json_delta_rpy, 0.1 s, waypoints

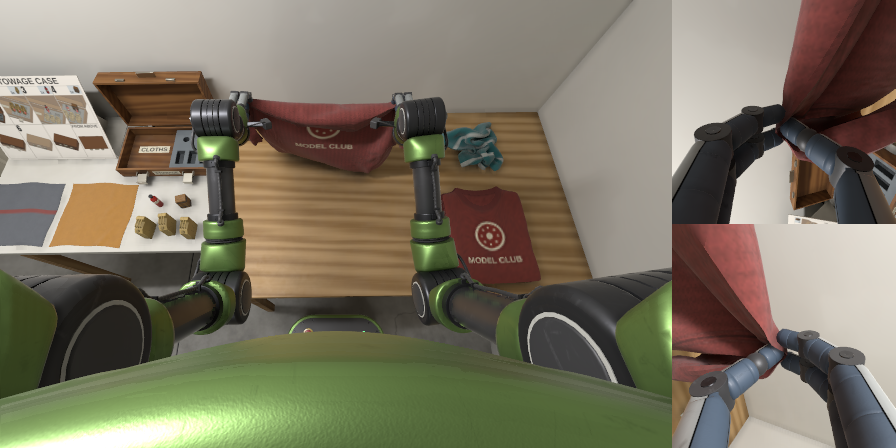R 677 -164 405, 93 1 -38, 38 3 93, 0, tips 0 -9 145, 12 2 146, -12 3 147. L 678 235 405, 93 1 -37, -37 7 -93, 0, tips 0 6 145, 12 -7 146, -12 -6 146. Base. Head 0 68. Camera 92 0 1021, 37 0 -93, 0 -100 0

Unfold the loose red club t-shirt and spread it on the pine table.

{"right": {"position": {"x": 18.4, "y": -2.6, "z": 24.4}, "rotation": {"roll": 0.0, "pitch": 0.1, "yaw": 0.0}, "thumb": {"thumb_x": 0.0, "thumb_y": 28.1, "thumb_z": -17.0}, "index": {"index_x": 0.0, "index_y": -22.6, "index_z": -13.3}, "middle": {"middle_x": 0.0, "middle_y": -23.0, "middle_z": -13.3}}, "left": {"position": {"x": 18.0, "y": -1.9, "z": 25.0}, "thumb": {"thumb_x": 0.0, "thumb_y": -27.3, "thumb_z": -17.5}, "index": {"index_x": 0.0, "index_y": 22.5, "index_z": -11.6}, "middle": {"middle_x": 0.0, "middle_y": 22.0, "middle_z": -12.0}}, "base": {"forward": -0.1, "left": 0.0, "turn_left": 0.0}}
